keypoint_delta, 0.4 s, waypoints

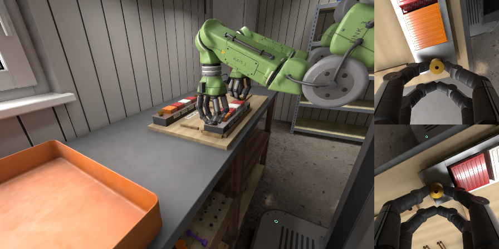R 238 224 807, 0 100 0, -84 0 -54, 18, tips 18 -17 146, 18 17 146, -18 6 142, -18 -6 142. L 71 225 540, 0 100 0, 63 0 -78, 18, tips 19 17 146, 18 -17 146, -18 -5 142, -18 6 142. Base. Camera 1152, -2 40 92, 100 6 0

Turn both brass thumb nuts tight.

R516500502490500471510500529t500516494i500477490m500491496r500509496 L496500516470500507530500493t500485494i500521491m500509495r500490496 B500499500
